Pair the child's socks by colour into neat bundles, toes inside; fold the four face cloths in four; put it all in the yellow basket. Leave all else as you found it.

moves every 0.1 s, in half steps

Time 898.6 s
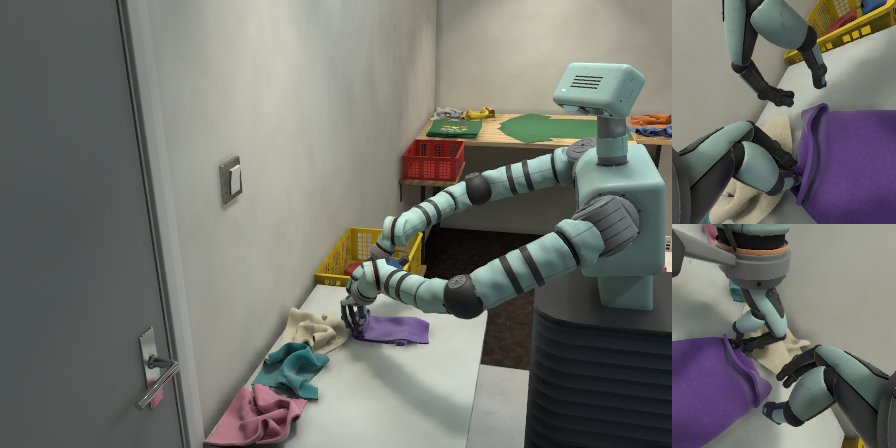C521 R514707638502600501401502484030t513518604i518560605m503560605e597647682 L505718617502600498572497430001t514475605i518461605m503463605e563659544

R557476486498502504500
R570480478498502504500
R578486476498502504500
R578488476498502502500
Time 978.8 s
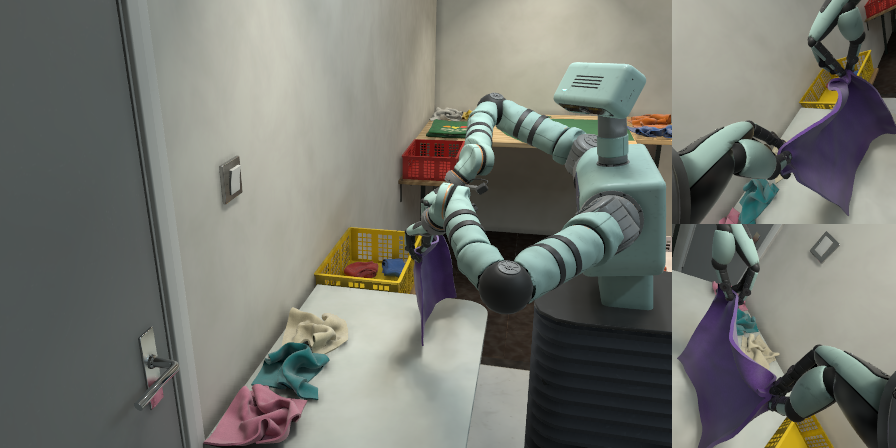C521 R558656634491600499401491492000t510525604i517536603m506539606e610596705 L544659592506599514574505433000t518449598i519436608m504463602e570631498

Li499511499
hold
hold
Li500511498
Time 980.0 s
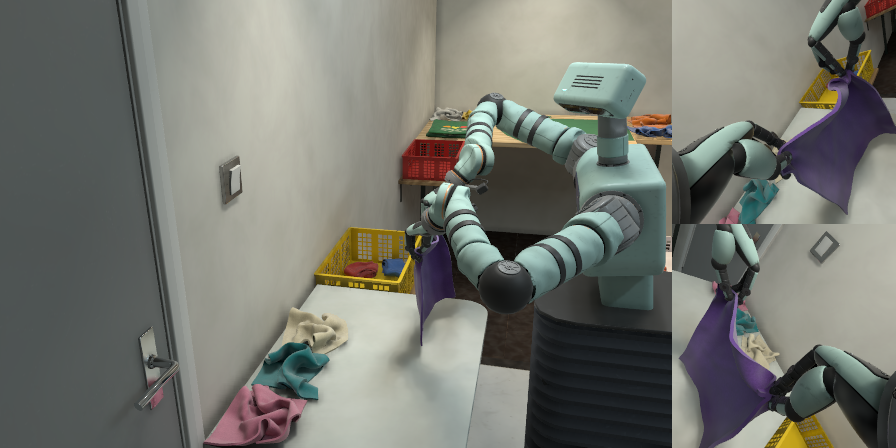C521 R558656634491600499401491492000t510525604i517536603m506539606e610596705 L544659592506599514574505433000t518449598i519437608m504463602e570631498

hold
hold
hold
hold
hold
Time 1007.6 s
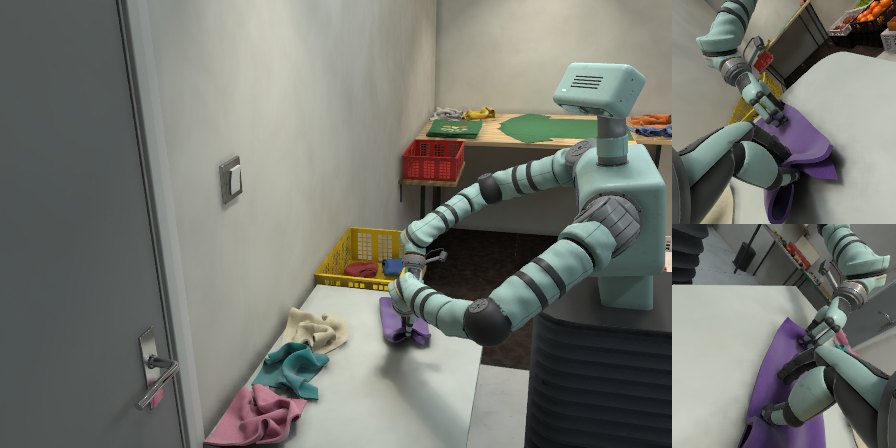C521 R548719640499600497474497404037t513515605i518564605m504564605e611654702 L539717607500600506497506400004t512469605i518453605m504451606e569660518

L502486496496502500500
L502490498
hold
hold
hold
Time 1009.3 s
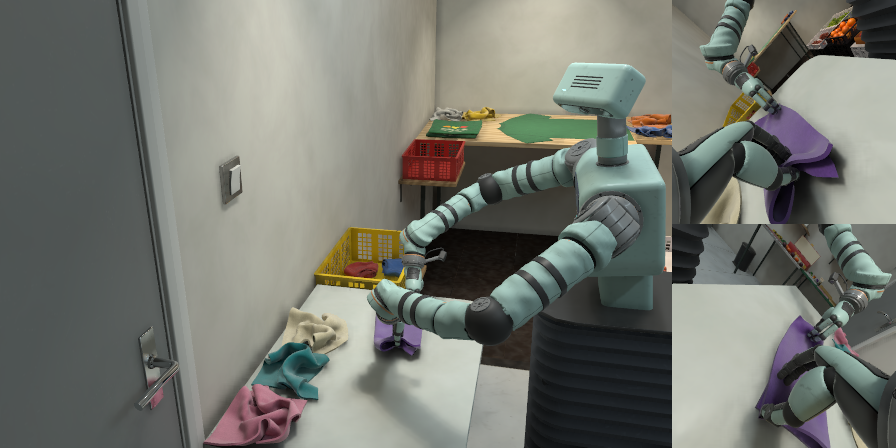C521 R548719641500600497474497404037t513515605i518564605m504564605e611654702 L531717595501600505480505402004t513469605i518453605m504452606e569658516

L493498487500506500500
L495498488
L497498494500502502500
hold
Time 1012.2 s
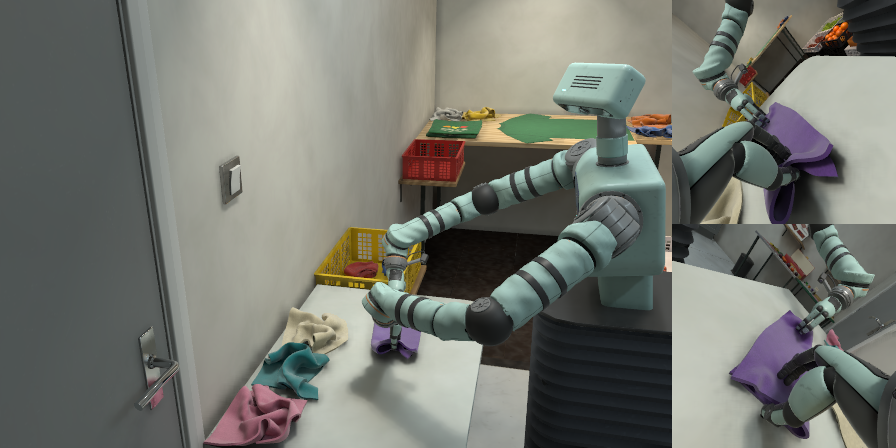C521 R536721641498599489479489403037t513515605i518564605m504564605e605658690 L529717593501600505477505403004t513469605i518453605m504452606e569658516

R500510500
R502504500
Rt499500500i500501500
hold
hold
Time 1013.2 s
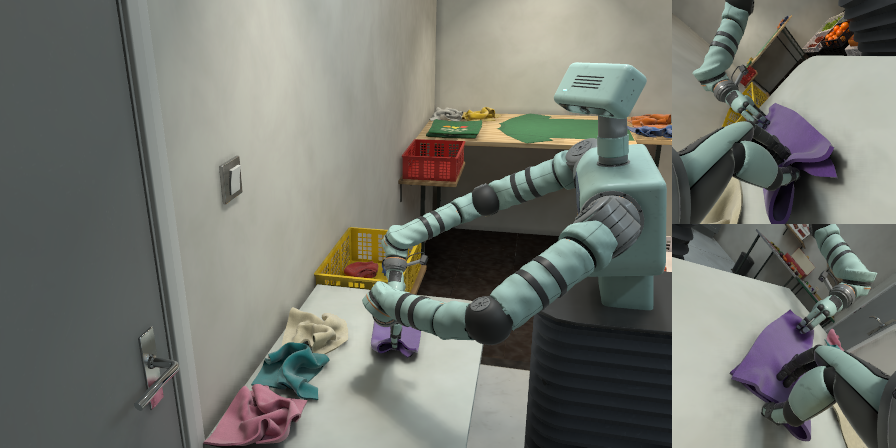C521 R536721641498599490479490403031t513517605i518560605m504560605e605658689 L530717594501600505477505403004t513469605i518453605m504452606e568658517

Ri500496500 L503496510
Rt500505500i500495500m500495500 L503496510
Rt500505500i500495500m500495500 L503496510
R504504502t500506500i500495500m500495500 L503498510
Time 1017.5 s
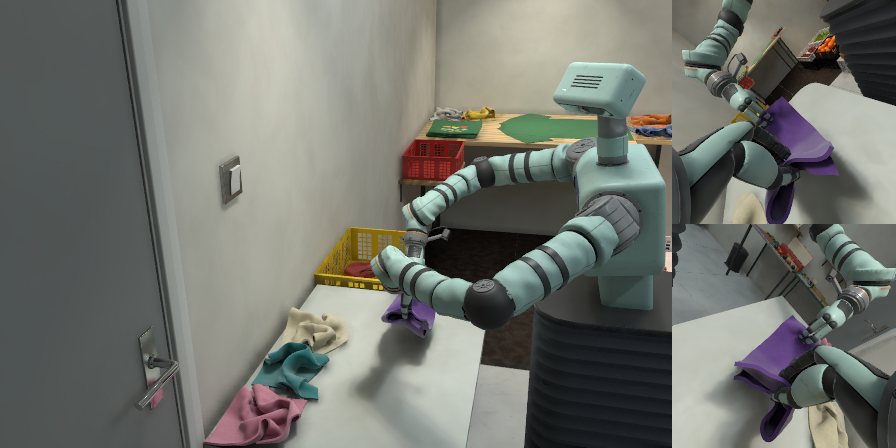C521 R548698629499600497471497404000t512536605i517549605m503548605e606642702 L537695592501600504471504405004t513469605i518453605m504452606e566646510

R527478469500502498500 L526466483
R523484473 L523472488
R518488482498500500500 L519478490
R511492491 L512488495
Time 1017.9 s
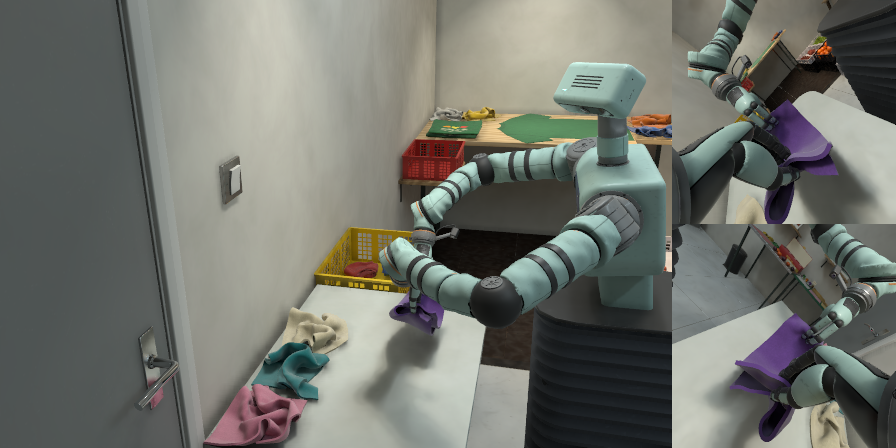C521 R552695624499600496470496405000t512536605i517549605m503548605e605639702 L541690589501600504471504405004t513469605i518453605m504452606e568642505

hold
hold
hold
L502496500
hold
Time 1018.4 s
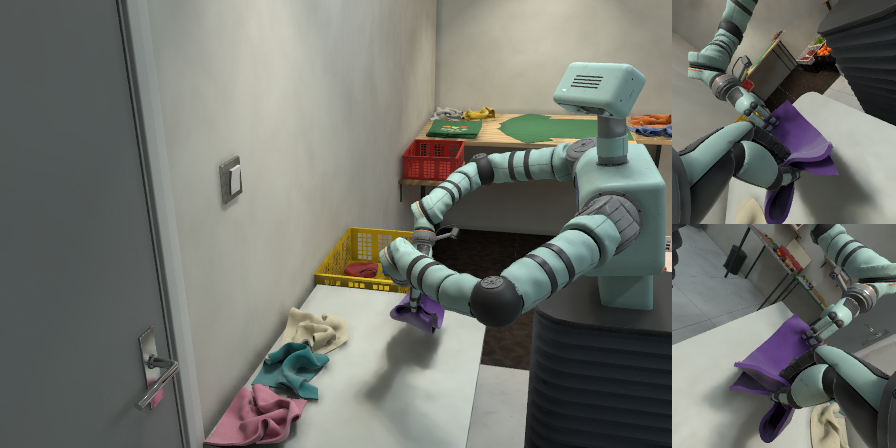C521 R552695623499600496470496405000t512536605i517549605m503548605e605639701 L541690589501600504470504405004t513469605i518453605m504452606e568642504

hold
hold
B500499500
B501494500
B502485500
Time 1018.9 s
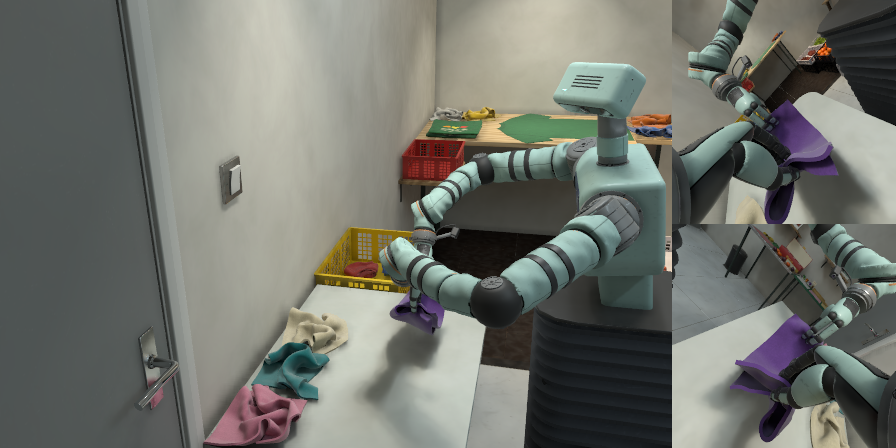C521 R552695625499600497470497405000t512536605i517549605m503548605e605639703 L541690590502600504470504405004t513469605i518453605m504452606e568642505

B504475500
B506466500
B507458500
B507450500
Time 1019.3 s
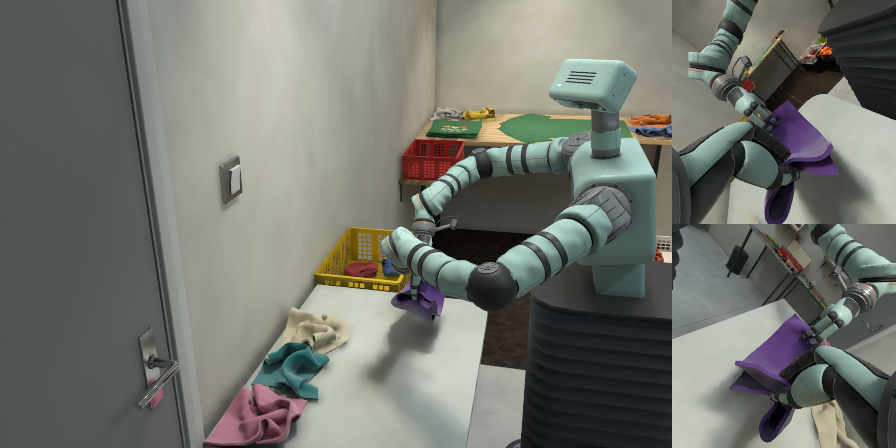C521 R554695642499600496470496405000t512536605i517549605m503548605e607639718 L544690608502600504470504405004t513469605i518453605m504452606e570642520

B508444500
B509440500
B510437500
B511435501
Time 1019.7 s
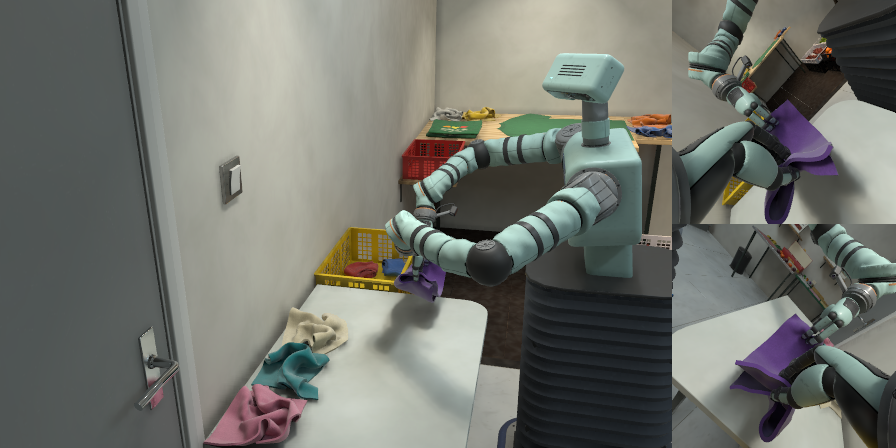C521 R559695669499600496470496405000t512536605i517549605m503548605e611639744 L548690635501600504471504405004t513469605i518453605m504452606e574642547

B510435501
B510435500
B510438500
B509442500
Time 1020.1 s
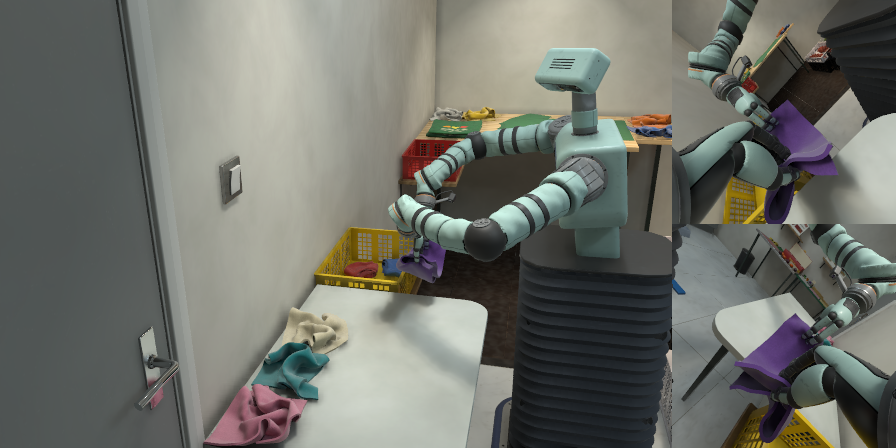C521 R563695698499600496471496405000t512536605i517549605m503548605e615639772 L552690663501600503471504404004t513469605i518453605m504452606e579642575

B508447500
B507454500
B506461500
B505469500
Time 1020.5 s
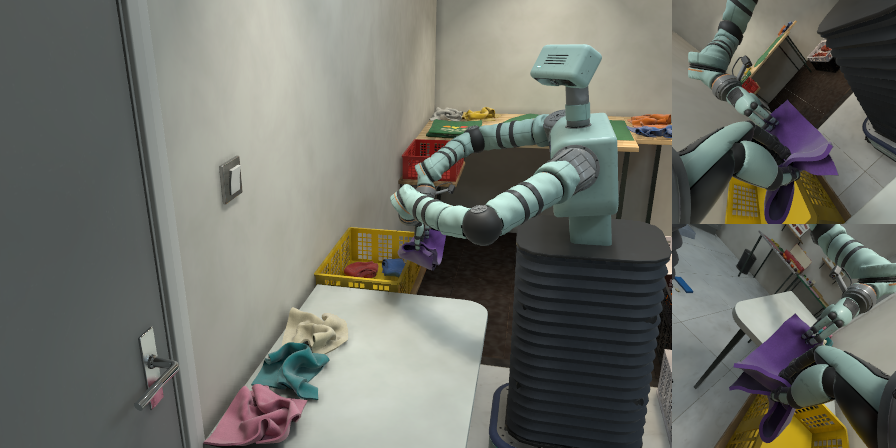C521 R565695718499600496470496405000t512536605i517549605m503548605e618639793 L555690683501600503471503404004t513469605i518453605m504452606e582642596

B503479500
B502489500
B503496500
B511500500
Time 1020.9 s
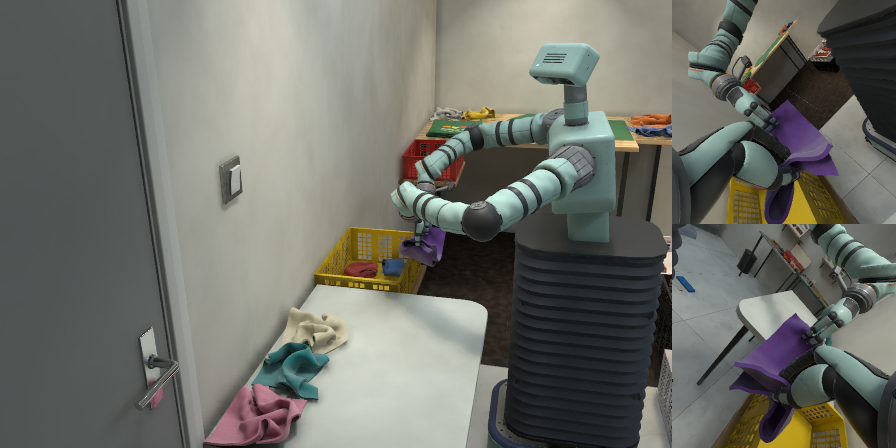C521 R566695722499600496471496405000t512536605i517549605m503548605e618639800 L555690687501600503471504404004t513469605i518453605m504452606e582642602

B523500500
B535499500
B545498500
B551498500
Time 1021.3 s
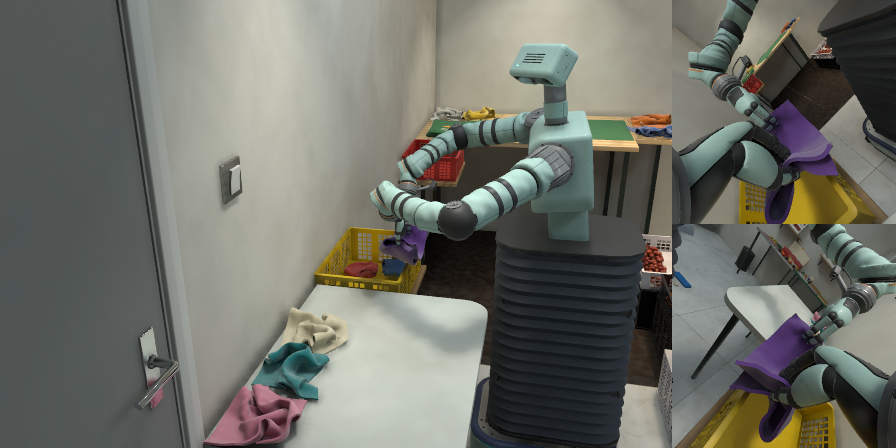C521 R549695727499600496470496405000t512536605i517549605m503548605e605639804 L538690693501600503471504404004t513469605i518453605m504452606e568642608

B553498500
B552498500
B547498500
B538499500
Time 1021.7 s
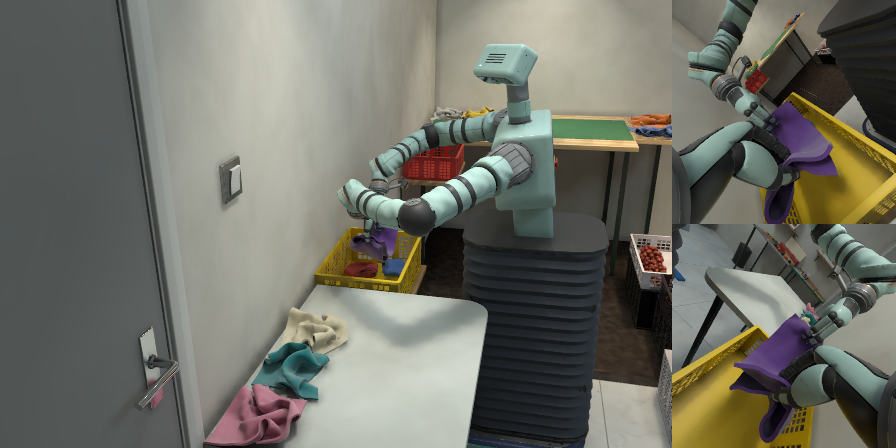C521 R528695735500600496470496405000t512536605i517549605m503548605e583639812 L517690700502600503471504405004t513469605i518453605m504452606e547642615

B527499500
B515499500
L510494499500500502500
hold
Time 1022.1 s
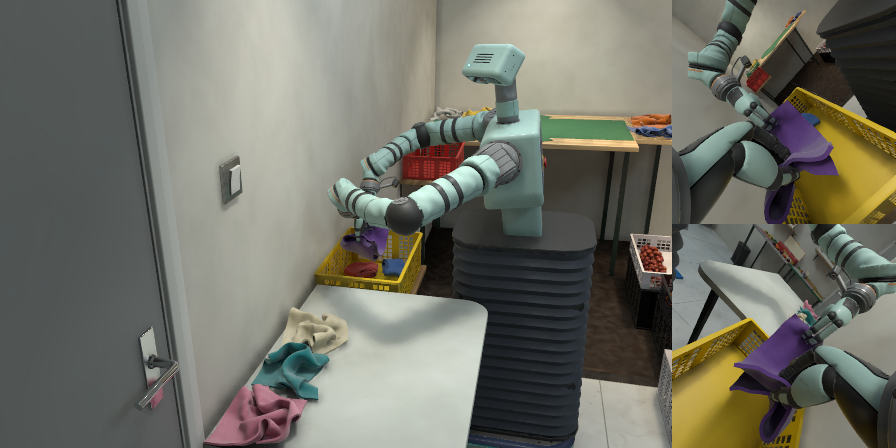C521 R523695736499600496471496405000t512536605i517549605m503548605e576639815 L513690702501600503471504405004t513469605i518453605m504452606e540641617

hold
L498498502
hold
hold
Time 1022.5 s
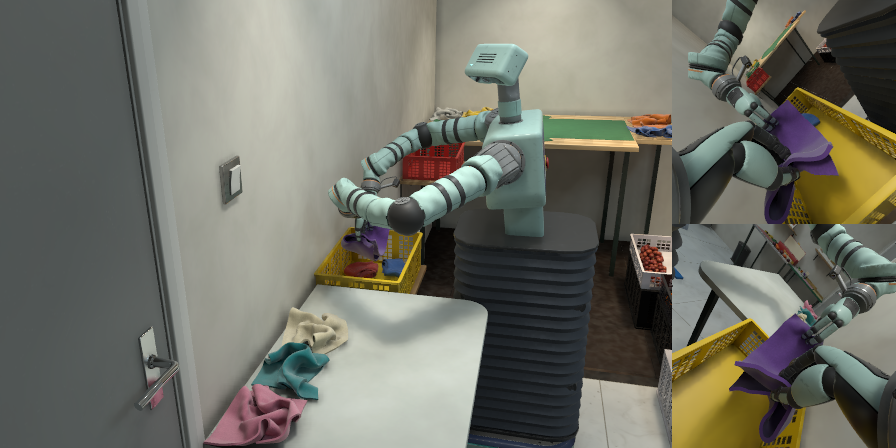C521 R523695736500600496470496405000t512536605i517549605m503548605e576639814 L512690702501600503471504404004t513469605i518453605m504452606e540642617

hold
hold
hold
hold
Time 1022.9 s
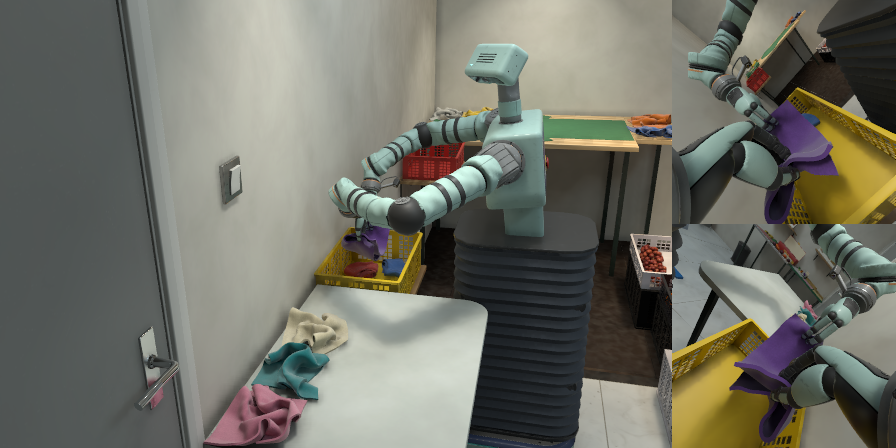C521 R523695736499600496470496405000t512536605i517549605m503548605e576639815 L513690702501600504471504404004t513469605i518453605m504452606e540642617

hold
hold
hold
R504498500
R502508498
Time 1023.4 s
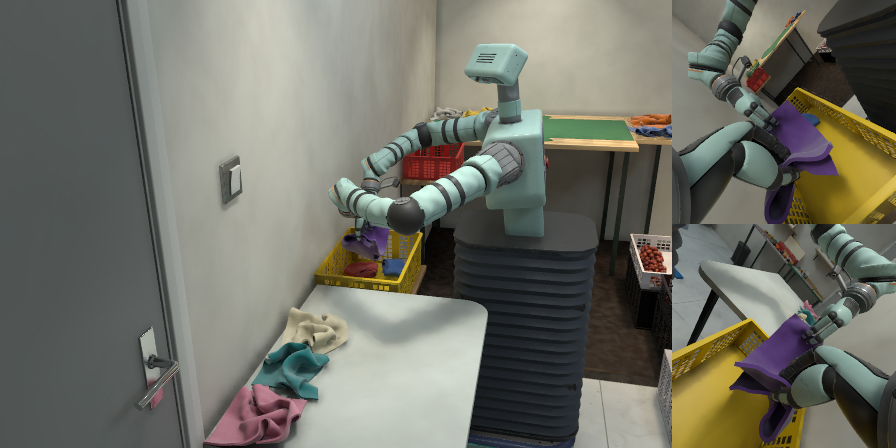C521 R523695736499600496470496405000t512536605i517549605m503548605e576639814 L513690702501600504471504405004t513469605i518453605m504452606e540642617

R502520496
R501532494 L504498502
R501542490
R501548490 L504500502
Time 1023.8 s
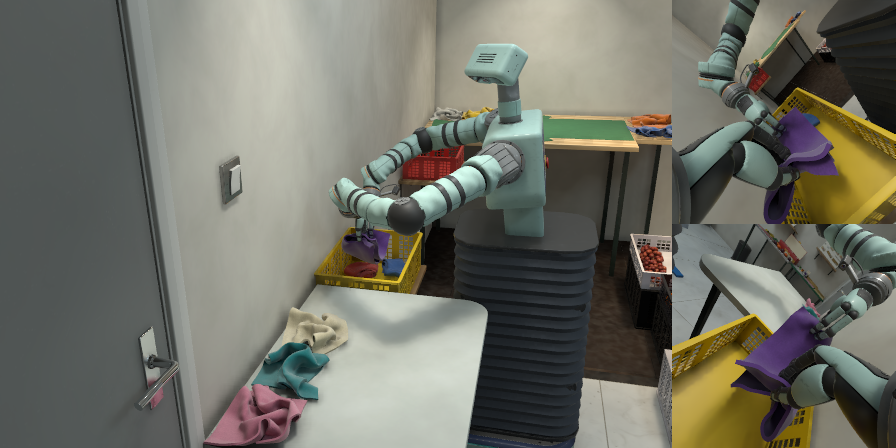C521 R523703735500600496470496405000t512536605i517549605m503548605e576644812 L513690702501600503471504404004t513469605i518453605m504452606e540642617

R501552488 L504500502
R501554490 L504500502
R501556490 L504502502
R501556490500500502500 L504504504
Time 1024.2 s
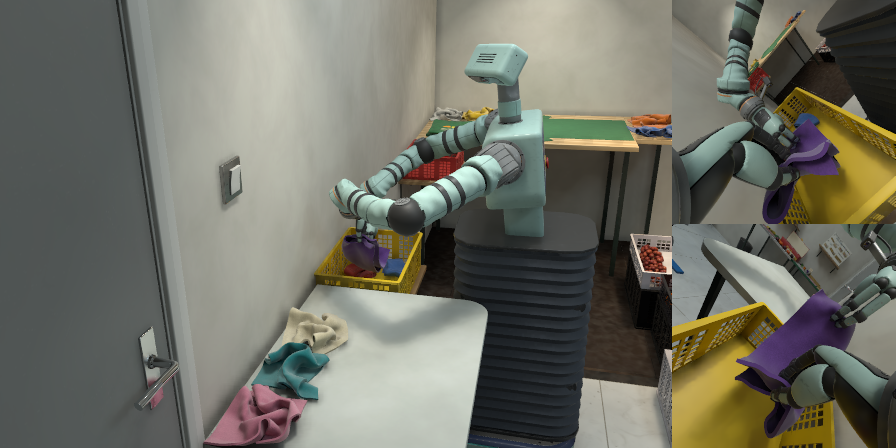C521 R522715732500600496471496405000t512536605i517549605m503548605e576653807 L513691702501600503471504404004t513469605i518453605m504452606e540642617

R501556492 L502504504
R501560492 L502510502
R499564492 L504520502
R499566492 L504534502
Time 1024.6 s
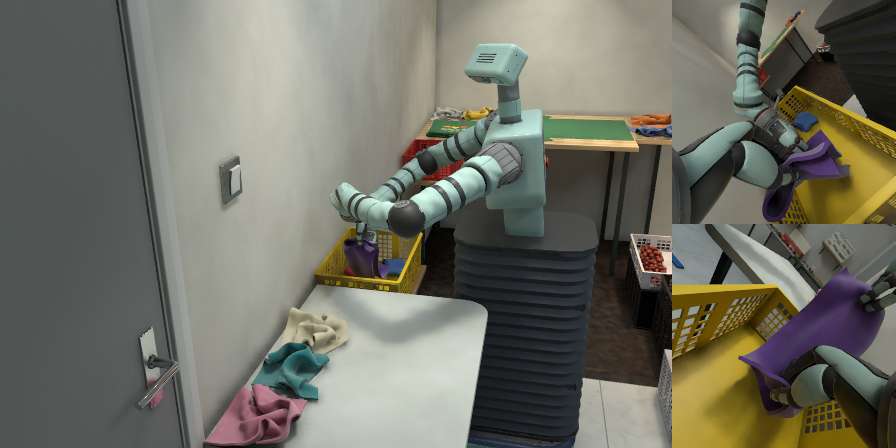C521 R522730730500600496471496404000t512536605i517549605m503548605e578662800 L513694703501600504470504405004t513469605i518453605m504452606e540644618

R499566494 L502544502
R502556496 L502548502
R502544498 L502550502
R502526500 L502550502
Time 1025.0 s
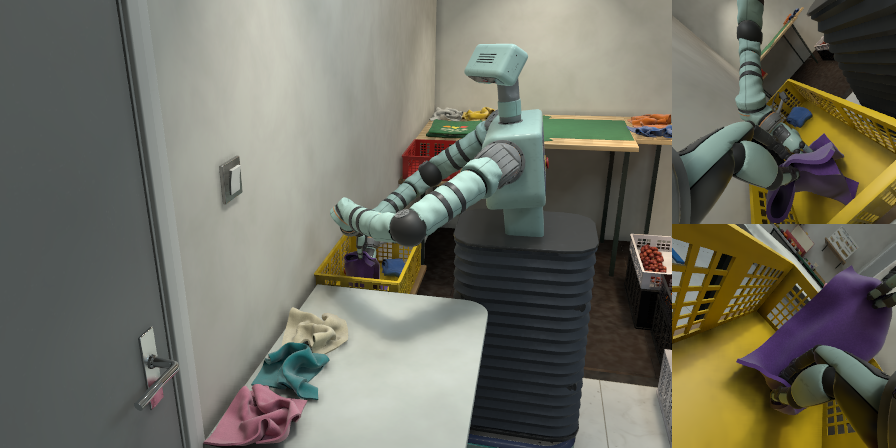C521 R521743728499600496471496404000t512536605i517549605m503548605e580669792 L513706703501600504470504405004t513469605i518453605m504452606e542651620

R502510502 L504550504
R502502500 L504548504
R502500500 L504546504
L502536504
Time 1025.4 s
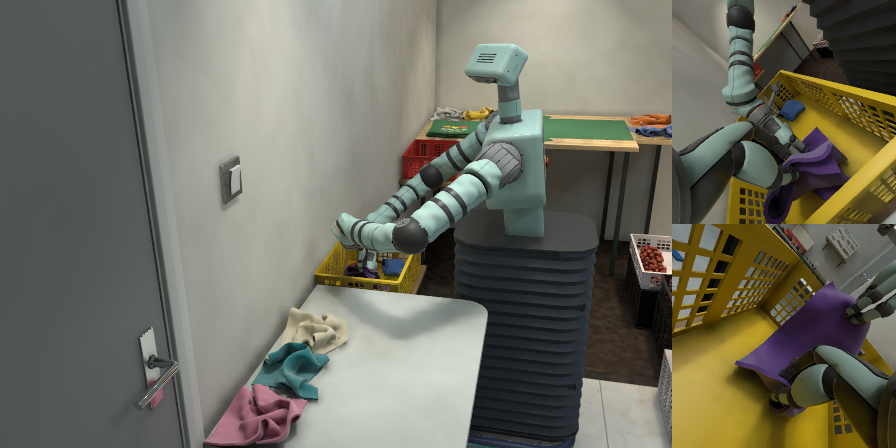C521 R521745728499600496471496404000t512536605i517549605m503548605e580671791 L514718703502600504470504405004t513469605i518453605m504452606e544658623

L502526502
L502512502
hold
hold
hold
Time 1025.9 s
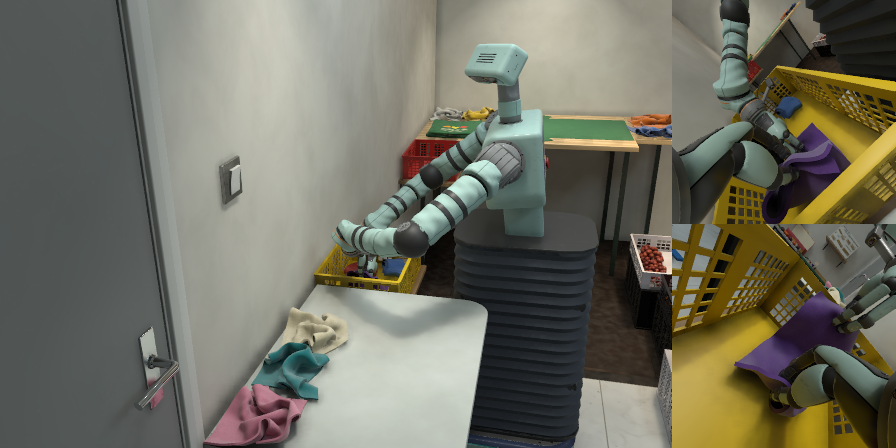C521 R521745728499600496471496404000t512536605i517549605m503548605e580671791 L514722704501600504470504405004t513469605i518453605m504452606e544660624

hold
R502496502
R502496504 L502496502
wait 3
R504492498
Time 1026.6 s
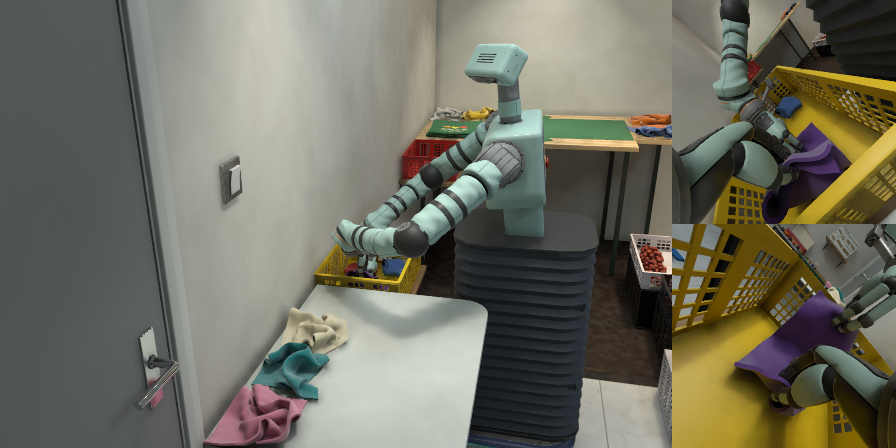C521 R521745729499600496471496404000t512536605i517549605m503548605e580670791 L514722704501600503470504405004t513469605i518453605m504452606e544660624

R502488496
R500484496e490488503
R502480496e490486503
R501476494
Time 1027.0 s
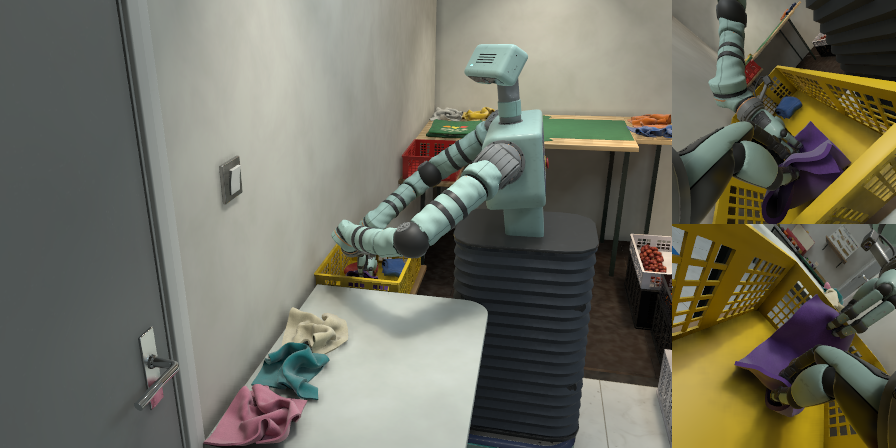C521 R521742728499600496471496404000t512536605i517549605m503548605e579668792 L514722704501600503470504405004t513469605i518453605m504452606e544660624

R499474492
R501478492
R499480494
R500482496
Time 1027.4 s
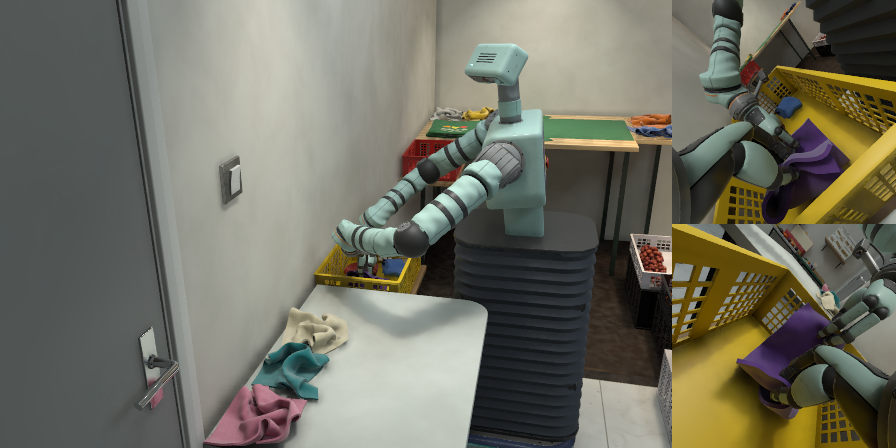C521 R520738726499600496471496405000t512536605i517549605m503548605e577666793 L514722704501600504470504405004t513469605i518453605m504452606e544660624

R502486498
R502490500
hold
hold
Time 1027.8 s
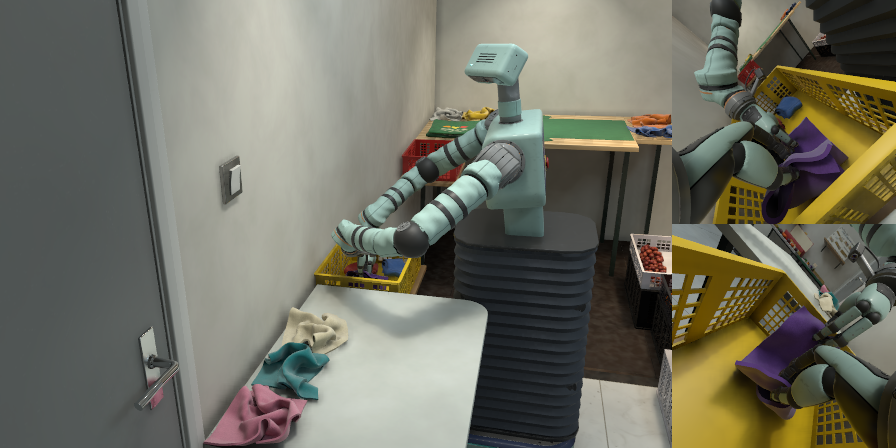C521 R520736725499600496471496404000t512536605i517549605m503548605e577665793 L514722704501600503470504405004t513469605i518453605m504452606e544660624

R504498500
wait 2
R505486506 L502490502
R505474514 L502482502
R508462517 L502474502
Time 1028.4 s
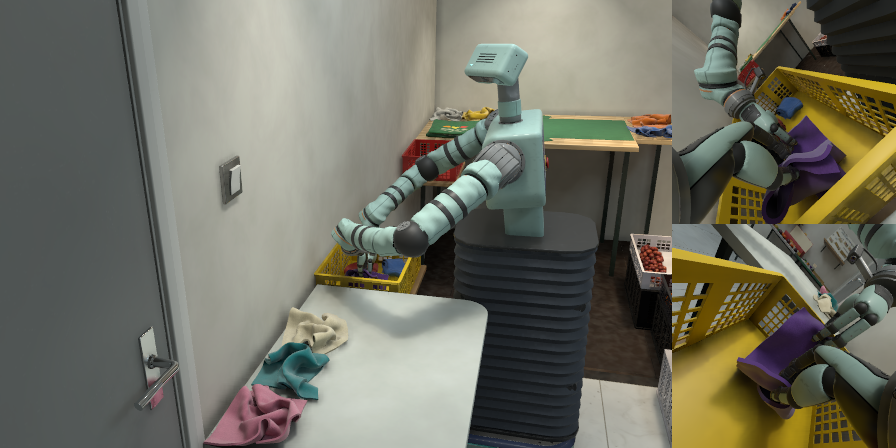C521 R521734727499600496470496405000t512536605i517549605m503548605e577664795 L514720704501600503471504405004t513469605i518453605m504452606e544659623

R510456521 L504470504
R509448525 L504464504
R509444525 L502460504
R509442525 L502460504
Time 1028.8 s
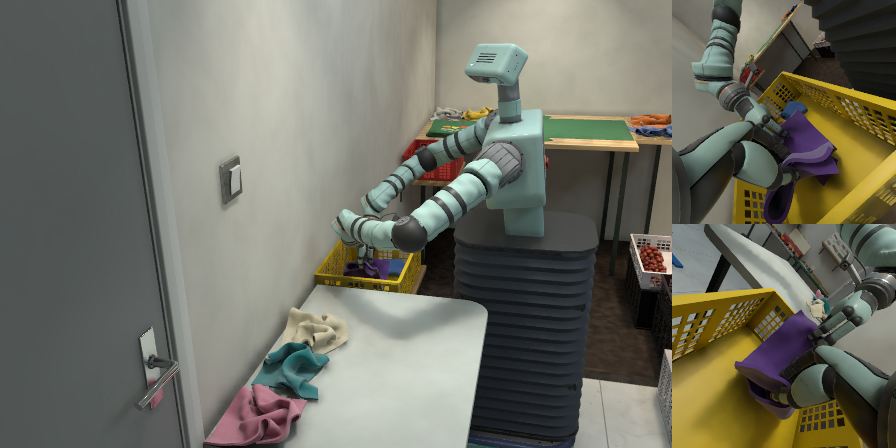C521 R522723732499600496470496405000t512536605i517549605m503548605e577657804 L514713704501600503471504405004t513469605i518453605m504452606e543656622

R508440523 L502458502
R510440521e499460530 L502458502
R510440521 L504456504
R508442521 L504456502
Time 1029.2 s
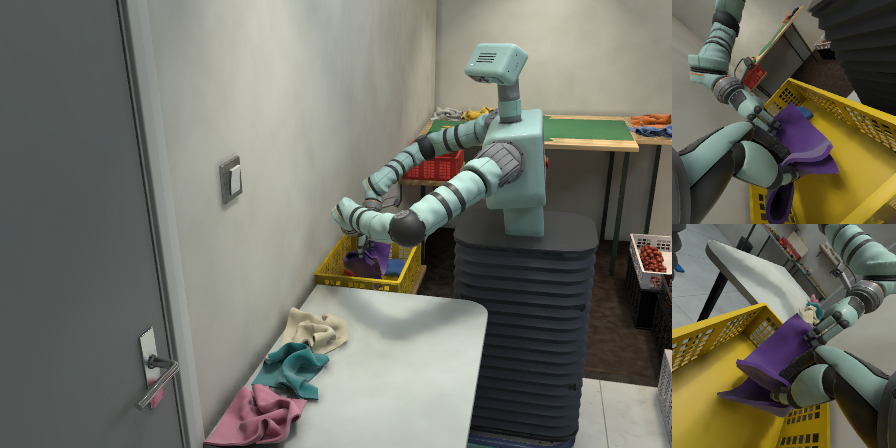C521 R524710737499600496470496405000t512536605i517549605m503548605e578649812 L514704705501600503471504404004t513469605i518453605m504452606e541651621

R508442519 L504456502
R510438517 L504454502
R512440517 L504452502
R512440517 L506450501
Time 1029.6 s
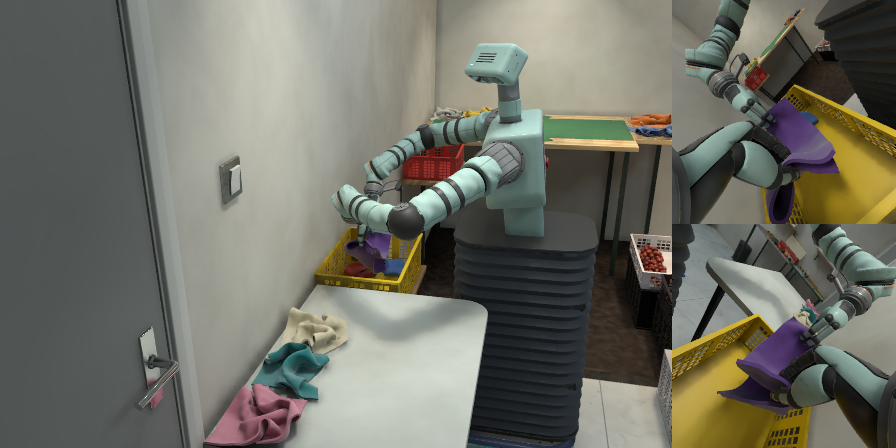C521 R526698741499600496470496405000t512536605i517549605m503548605e579641818 L514695705501600503471504405004t513469605i518453605m504452606e540645619

R512440517 L508452499
R509444513 L508454501
R509450511 L506458501
R509458509 L504466500
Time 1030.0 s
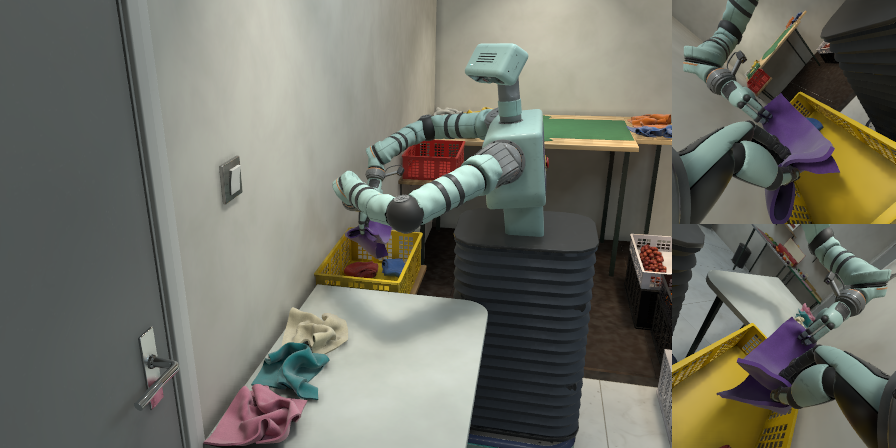C521 R527686744499600496470496405000t512536605i517549605m503548605e581633822 L516685705501600503471504404004t513469605i518453605m504452606e539640618

R507470507 L504474500
R504482504 L504486500
hold
L502496500
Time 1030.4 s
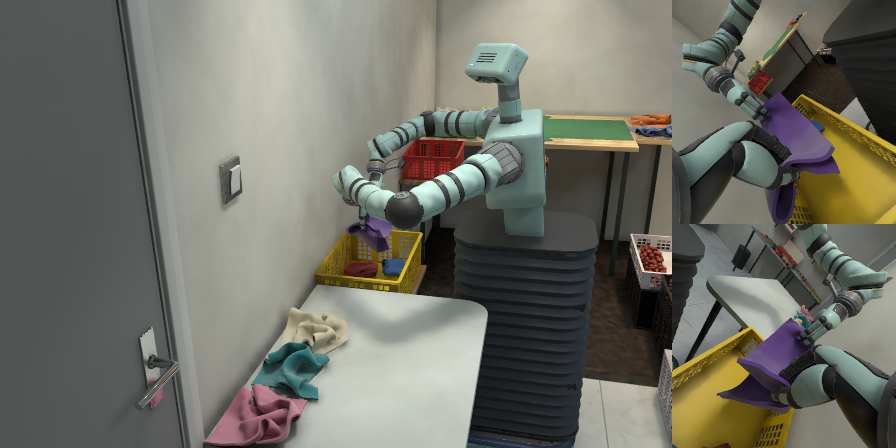C521 R528682745499600496471496405000t512536605i517549605m503548605e582631823 L516682705501600503471504404004t513469605i518453605m504452606e539638618

R502498500
L502496502
hold
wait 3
R502506500 L502506500
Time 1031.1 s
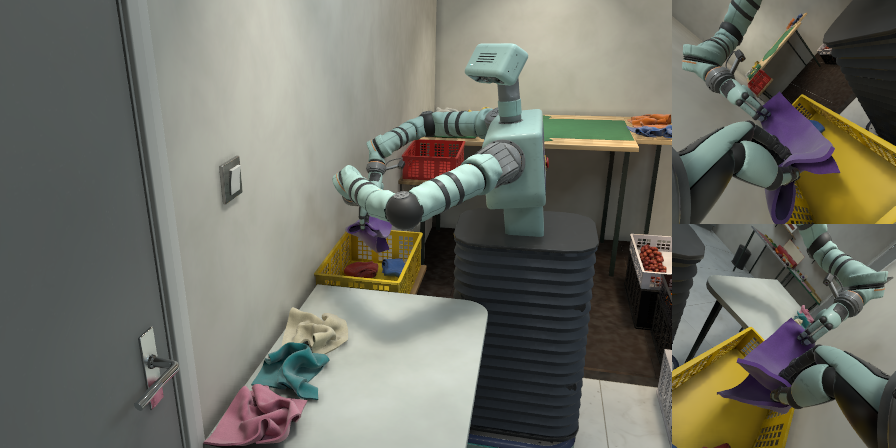C521 R528682744499600496471496404000t512536605i517549605m503548605e582631823 L516682705501600504471504405004t513469605i518453605m504452606e539638618

R500516498 L502516500
R500526496 L500524500
R500532496 L500530502
R499538494 L502536502
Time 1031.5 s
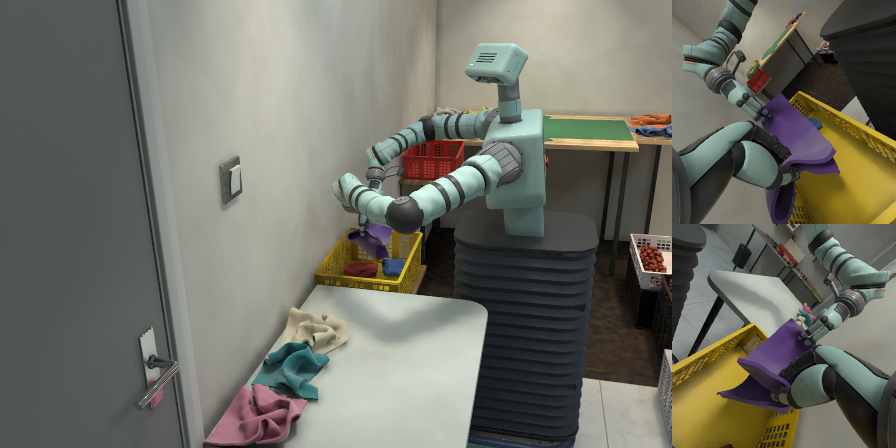C521 R528689744499600496471496404000t512536605i517549605m503548605e581635822 L515689705501600504471504405004t513469605i518453605m504452606e539642618

R497542494 L502540500
R497544494e495524488 L500542500
R499544494 L500540502e501520508
R499542494 L502540502
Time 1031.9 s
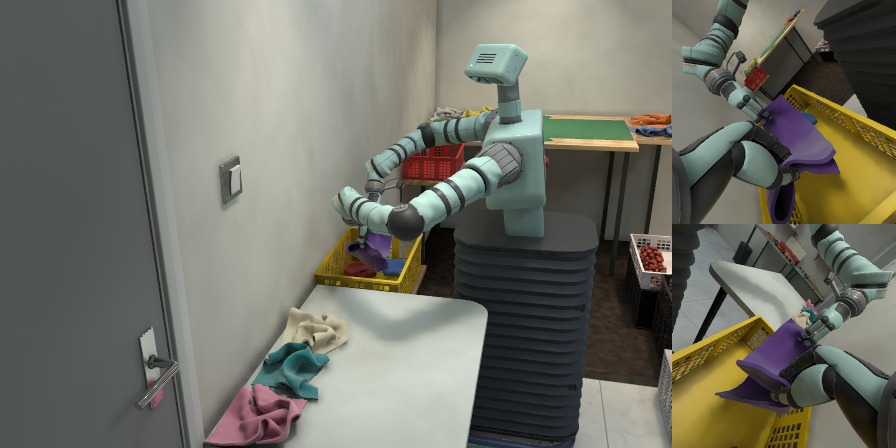C521 R526700742499600496471496404000t512536605i517549605m503548605e580641819 L515698705501600504471504404004t513469605i518453605m504452606e540647619

R502542496 L502540500
R502544496 L504540500
R501544494 L502538500
R501544494 L502538502
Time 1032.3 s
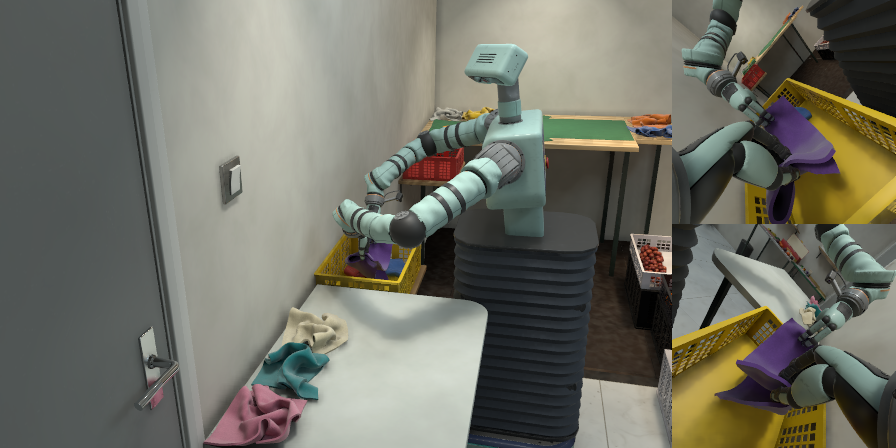C521 R526710741499600496471496404000t512536605i517549605m503548605e580647816 L515708705501600503470504405004t513469605i518453605m504452606e542652621

R502544496 L502540500
R500542496 L502538500
R499542494 L502536502
R501540494 L502534502
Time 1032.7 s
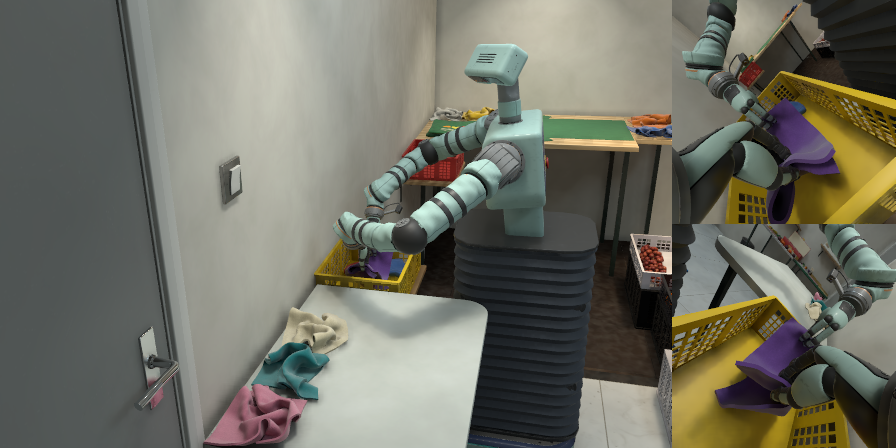C521 R526721740499600496471496404000t512536605i517549605m503548605e581654812 L515717705501600504470504405004t513469605i518453605m504452606e543657623

R502536496 L502530500
R502526498 L502524500
R502518498 L502516502
R502508498 L502506500
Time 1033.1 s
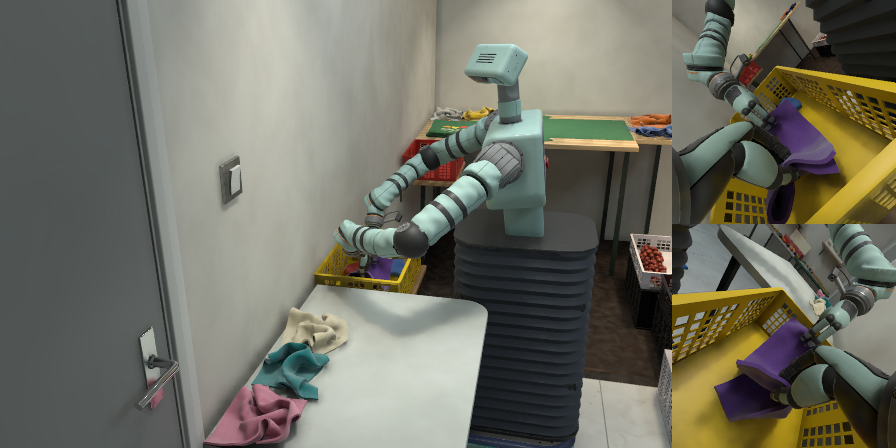C521 R526727739499600496471496404000t512536605i517549605m503548605e581659810 L515723705501600503470504405004t513469605i518453605m504452606e544661624

L504500500
hold
hold
R502498502
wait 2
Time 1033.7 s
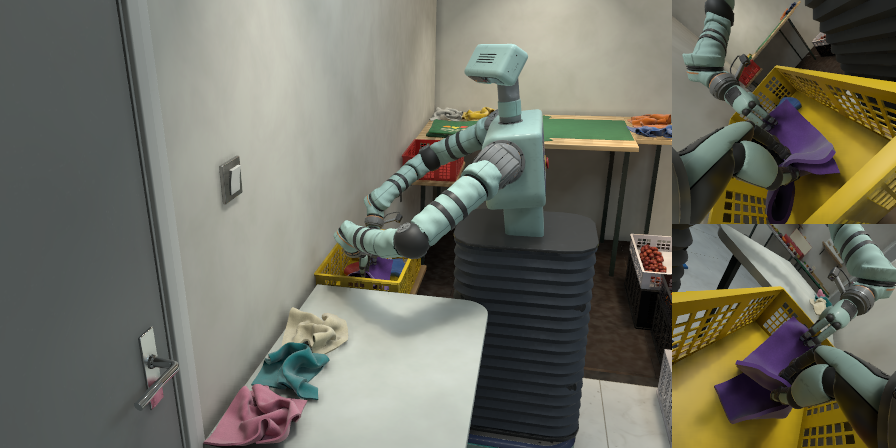C521 R526727739499600496471496404000t512536605i517549605m503548605e582659809 L515723705501600503470504405004t513469605i518453605m504452606e544661624

hold
R502502498
R502508498 L502494502
R502514496
R501518494 L502494502
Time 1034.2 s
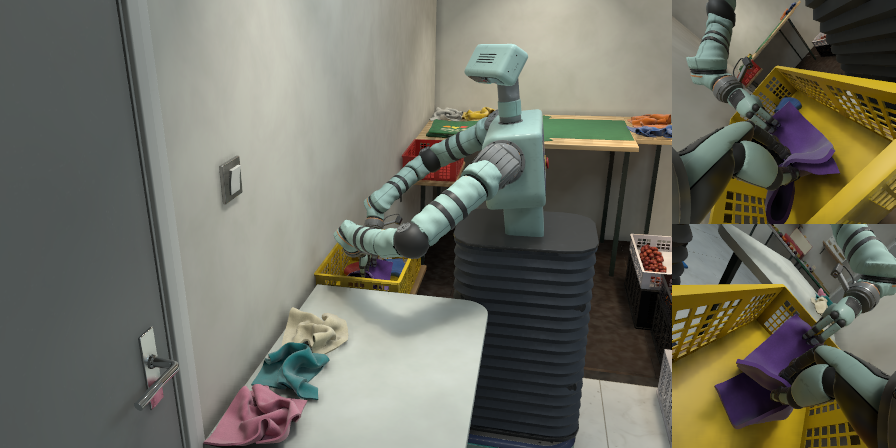C521 R525729738499600496471496405000t512536605i517549605m503548605e582661808 L515723705501600503470504405004t513469605i518453605m504452606e544661624

R499522492
R499526492 L502494502
R499526490 L502494504
R499526492
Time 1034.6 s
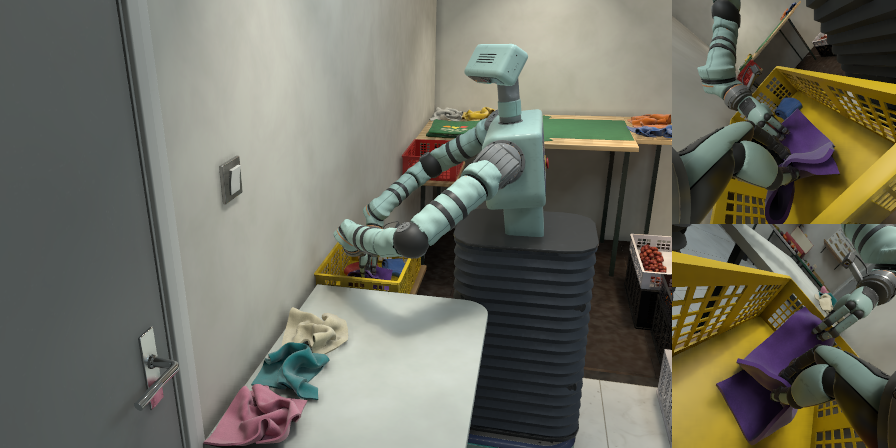C521 R525736736499600496471496404000t512536605i517549605m503548605e582665804 L515722706501600503471504405004t513469605i518453605m504452606e544661625

R499524492 L502496504
R501524490 L504498504
R501524490 L504498504
R499520490 L502496504
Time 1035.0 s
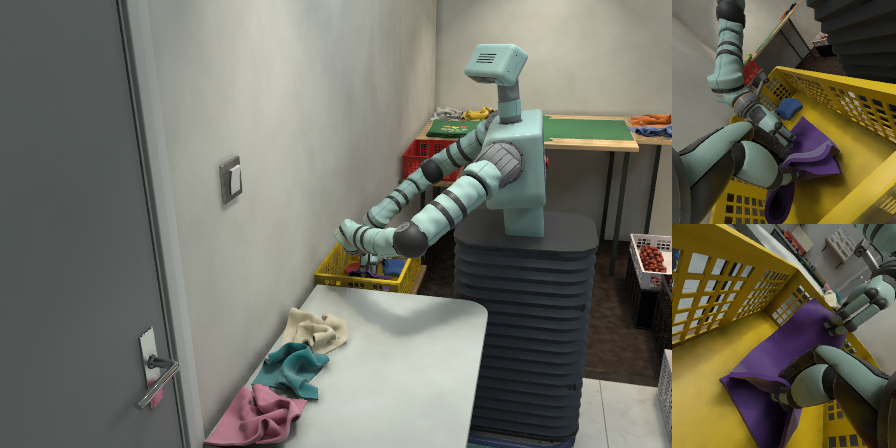C521 R524742734499600496471496404000t512536605i517549605m503548605e582669799 L515722706501600503471504405004t513469605i518453605m504452606e544661625

R499514494 L502496504
R502510496
R502504498
L502496502
